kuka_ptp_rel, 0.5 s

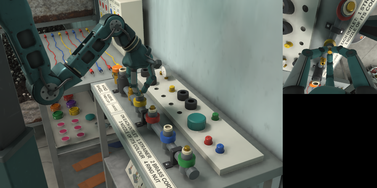R joints 40 2 126 -12 -89 -165, 329 -235 961, 0 0 -100, -52 85 0, 12, tips 0 -15 152, 12 7 152, -13 7 152. Torso joints 766. Base. Camera -560 -566 1468, 82 30 -48, 32 -95 -5

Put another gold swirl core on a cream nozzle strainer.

PTP_REL {A1 -0.12, A2 0.08, A3 0.10, A4 -0.39, A5 -0.22, A6 0.44}
GRIP(23.2)
SET_thumb({thumb_x 0.0, thumb_y -4.3, thumb_z 0.1})
SET_index({index_x 5.3, index_y 2.9, index_z 0.1})
SET_middle({middle_x -4.0, middle_y 2.0, middle_z 1.0})
